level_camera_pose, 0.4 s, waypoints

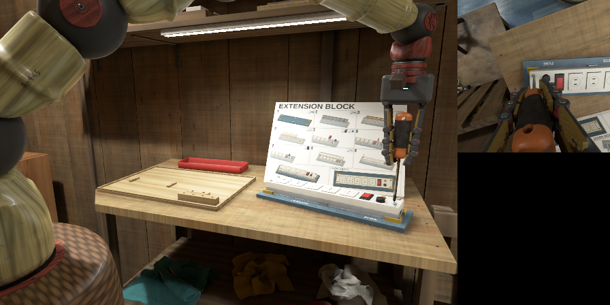R 381 165 677, 0 100 0, -78 0 63, 27. Base. Camera 1130, 0 21 98, 100 2 0
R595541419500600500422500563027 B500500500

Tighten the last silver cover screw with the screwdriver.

R594541420500600500403500475000
